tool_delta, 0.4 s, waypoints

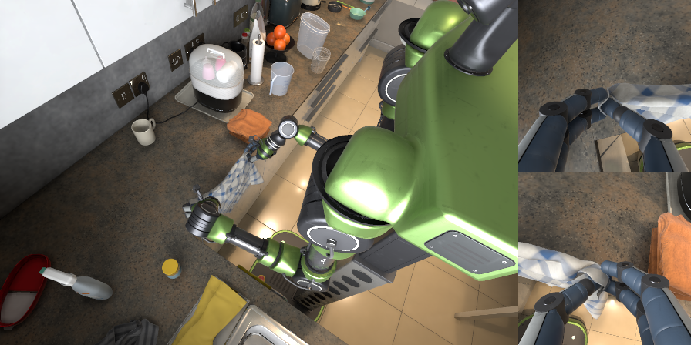R 31 890 665, -54 76 35, 23 -26 94, 0, tips 0 -6 144, 12 4 146, -12 2 147. L -171 877 399, -56 75 36, 75 27 61, 0, tips 0 4 145, 12 -6 147, -12 -3 146. Base. Camera 1903, 7 84 54, 100 -9 0

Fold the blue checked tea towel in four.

R507499520500500500501t500527483i500478487m500477486 L543488532502505500500t500472482i500524487m500520488
